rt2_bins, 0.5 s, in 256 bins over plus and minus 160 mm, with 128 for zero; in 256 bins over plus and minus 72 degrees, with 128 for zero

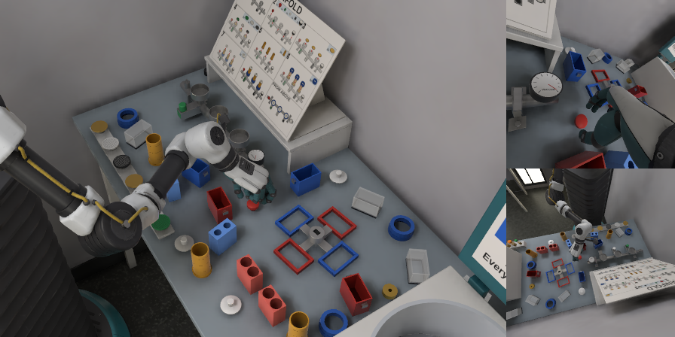R 361 -574 54, 0 0 -100, 17 -98 0, 44, tips 15 17 124, 24 76 126, 7 77 126, -10 40 66, -21 39 60. Base. Camera -514 -887 1186, 63 23 -74, 34 -94 0

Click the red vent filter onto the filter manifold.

0 129 128 117 127 128 127 138 128 128 128 128 128 128 128 128 128 128 128 128 128 128 128 128 128 128
